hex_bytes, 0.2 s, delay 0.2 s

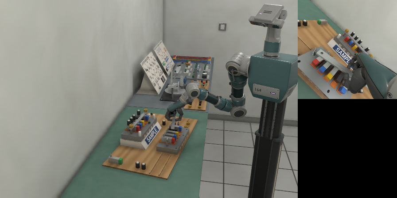R 138 834 1687, 0 100 0, -99 0 13, 5, tips 18 32 106, 18 61 108, 7 44 63, -10 42 56, -22 42 51. Base. Camera 959, 0 38 93, 100 1 0

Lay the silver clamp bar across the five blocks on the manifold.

8A57F88447FE7FF8D3FFF800800800800800800800800800800800800800800800800800800
